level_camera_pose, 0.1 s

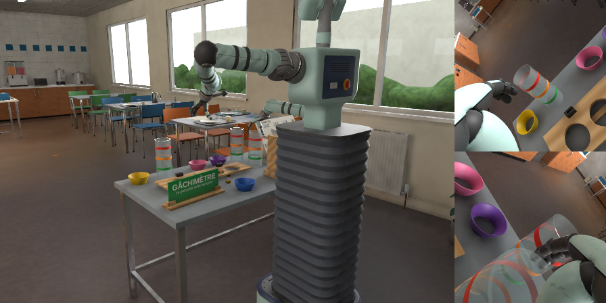R 174 409 2045, 0 100 0, -84 0 55, 81, tips 16 -16 101, 18 87 103, 3 88 102. L -122 248 1581, 0 100 0, 64 0 -77, 81, tips 12 31 88, 18 -110 89, 3 -111 91. Base. Camera 621, 0 25 97, 100 1 0
R543602761500600500416500555081t500500500i500500500m500500500 L469562645500600500564500423081t500500500i500500500m500500500 B500500500

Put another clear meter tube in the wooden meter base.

R543602761500600500416500555070t497514504i499482502m500487502 Lt501500500i500501500m500501500
